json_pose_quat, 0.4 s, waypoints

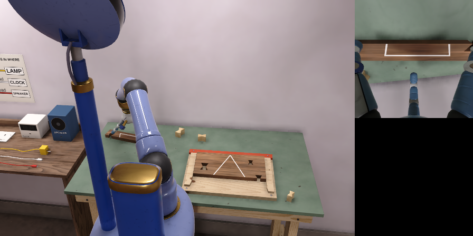R 656 254 60, 28 -6 -96, 66 74 14, 142, tips 0 -106 132, 99 57 125, -22 12 147. Base. Camera -867 -246 1051, 85 15 -50, 15 -99 -3
{"arm": {"position": [0.656, 0.254, 0.060], "rotation": [0.143, 0.359, 0.922, 0.022], "gripper": 0.142, "thumb": [0.000, -0.106, 0.132], "index": [0.099, 0.057, 0.125], "middle": [-0.022, 0.012, 0.147]}, "base": [0.000, 0.000, 0.000]}

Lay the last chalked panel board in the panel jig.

{"arm": {"position": [0.661, 0.263, 0.051], "rotation": [0.147, 0.358, 0.922, 0.027], "index": [0.100, 0.057, 0.125], "middle": [-0.020, 0.012, 0.148]}}
